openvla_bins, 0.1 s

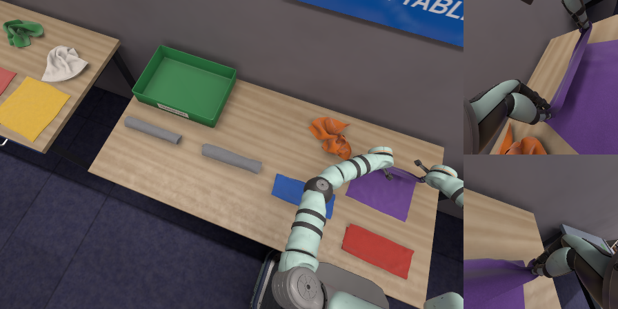R 812 101 1077, -2 35 94, 94 -31 14, 0, tips 10 31 106, 15 38 104, 2 40 106. L 610 23 1105, -2 36 93, -74 62 -26, 0, tips 13 -31 105, 19 -43 106, 4 -43 106. Base. Camera 1122, 0 -34 -94

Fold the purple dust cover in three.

128 129 128 128 128 128 0 128 128 128 128 128 128 128 128 128 128 128 128 128 128 128 0 128 128 128 128 128 128 128 128 128 128 128 128
